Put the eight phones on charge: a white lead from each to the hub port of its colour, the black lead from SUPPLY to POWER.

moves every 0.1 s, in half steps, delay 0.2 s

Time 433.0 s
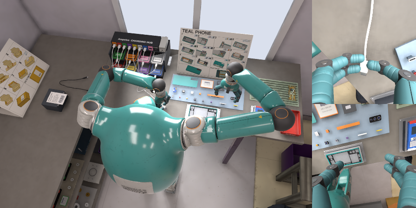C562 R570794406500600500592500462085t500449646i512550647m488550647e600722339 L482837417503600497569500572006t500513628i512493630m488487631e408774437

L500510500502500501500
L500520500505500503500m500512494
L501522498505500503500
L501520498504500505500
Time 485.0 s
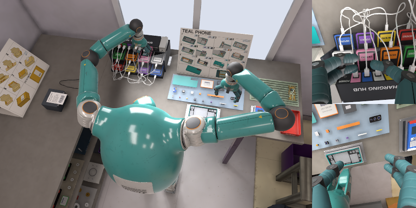C562 R570793406500600500592500462085t500449646i512550647m488550647e600722339 L450793485499600504407498536022t500520629i512482630m488481630e390746440

L389508464497544498500
L391510465496546500500
L389510467497548501500
L389510467498550499500
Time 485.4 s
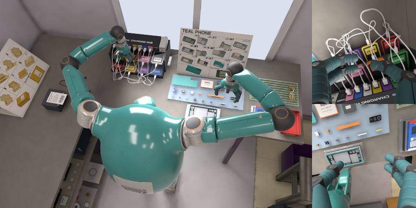C562 R570793406500600500592500462085t500449646i512550647m488550647e600722339 L426794476500600503422498563021t500520630i512482630m488482630e365746431

L388508466498552499500
L389510467500552500500
L391514468500550500500
L394528467497550501500
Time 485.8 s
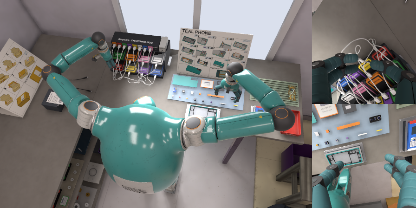C562 R570793406500600500592500462085t500449646i512550647m488550647e600722339 L401796468502600502451499587021t500520630i512482630m488482630e346743416

L399544466497550501500
L409562469500546500500
L420576473500544500500
L427584475500540500500
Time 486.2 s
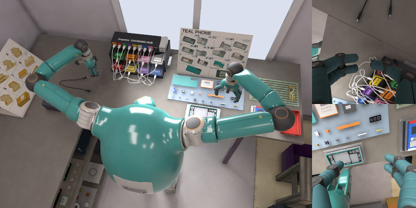C562 R570794406500600500592500462085t500449646i512550647m488550647e600722339 L378802461502600501487499599021t500520630i512482630m488482630e335737400

L433584476500536500500
L442580480499530502500
L458568484500522500500
L476556490500514500500
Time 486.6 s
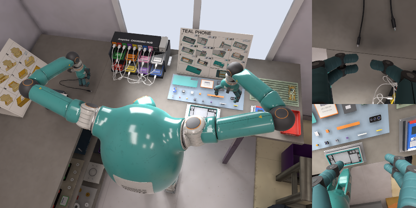C562 R570794406500600500592500462085t500449646i512550647m488550647e600722339 L362820456502600500517499599021t500520630i512482630m488482630e331736392

L490540497500510500500
L498522499
hold
hold
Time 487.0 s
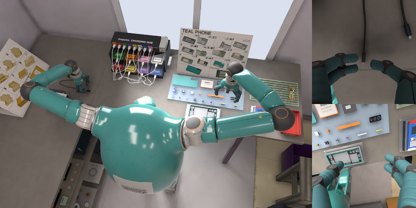C562 R570793406500600500592500462085t500449646i512550647m488550647e600722339 L355832453502600500529500596021t500520630i512482630m488482630e330740392

hold
L505518499t500499500
L508536498500498500500t500496498i500503499m500503499
L507542497499496502500t500497500i500503500m500503500
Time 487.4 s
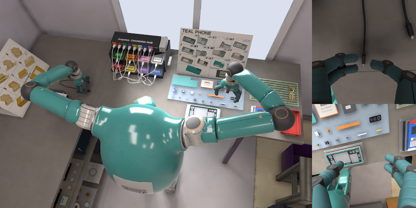C562 R570793406500600500592500462085t500449646i512550647m488550647e600722339 L355833453502600500530500595021t500520630i512482630m488482630e330741392

L504536498t500497498i500503499m500503499
L503522499t500493496i500506497m500506497
Lt500499500i500501500m500501500
Lt500497499i500503499m500503499
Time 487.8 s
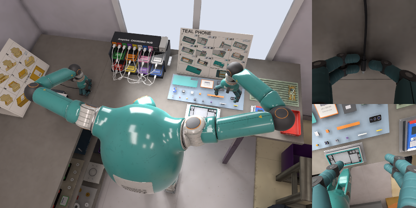C562 R570794406500600500592500462085t500449646i512550647m488550647e600722340 L357842453502600499528500596015t500517628i512485629m488485630e331746394

Lt500496499i500504499m500504499
Lt500499502i500501502m500502502
L497502501t500498503i500502503m500503502
Lt500502502i500498502m500498502
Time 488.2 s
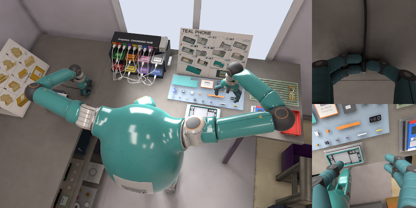C562 R570794406500600500592500462085t500449646i512550647m488550647e600722339 L357842453501600499528500596006t500512627i512489628m488489628e331747394

Lt500499499i500501500m500501499
Lt500496497i500503498m500503498
Lt500495497m500504498
Lt500494497i500504498m500505498
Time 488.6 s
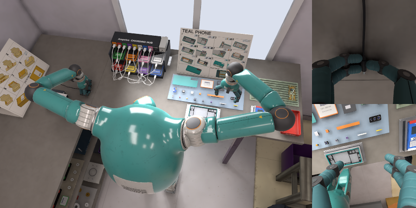C562 R570794406500600500592500462085t500449646i512550647m488550647e600722339 L357842453501600499528500596006t500512628i512489629m488489629e331747394

Lt500495498i500504499
hold
Lt500495498
hold
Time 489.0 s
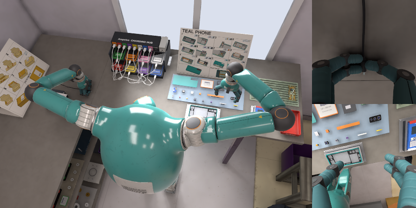C562 R570794406500600500592500462085t500449646i512550647m488550647e600722340 L357842453501600499528500596003t500510627i512490629m488490629e331747394

L500492500i500505499
L500480500
L499474502
L500478500
L500488500
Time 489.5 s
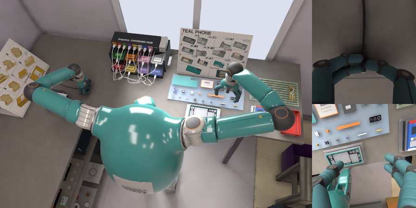C562 R570793406500600500592500462085t500449646i512550647m488550647e600722340 L357839453501600499528500596003t500510628i512490630m488490629e331745393

L500496500
Lt500494497m500506498
hold
L503498499
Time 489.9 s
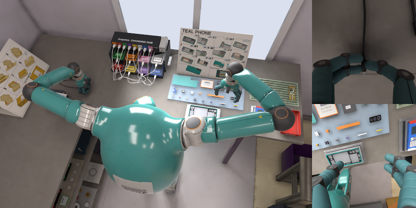C562 R570793406500600500592500462085t500449646i512550647m488550647e600722339 L357837453501600499528500596003t500510628i512490630m488490629e331743393

L513488494
L528474489
L547456479
L564442471
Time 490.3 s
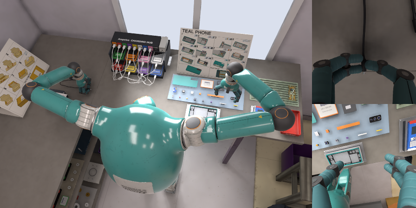C562 R570793406500600500592500462085t500449646i512550647m488550647e600722339 L359835452501600499528500596003t500510628i512490630m488490630e331743393

L576432466500498500500
L579428466501494498500
L579426466501490498500
L579428466501484498500
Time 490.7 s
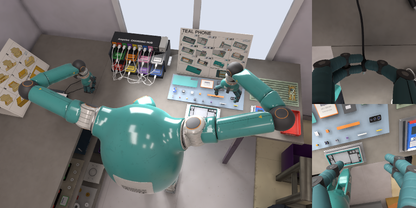C562 R570793406500600500592500462085t500449646i512550647m488550647e600722339 L373822446501600500527499596003t500510628i512490630m488490630e331736391

L582428465501480498500e507484511
L582428465500478500500e510488522
L582432468500476500500e515506537
L588436469501474498500
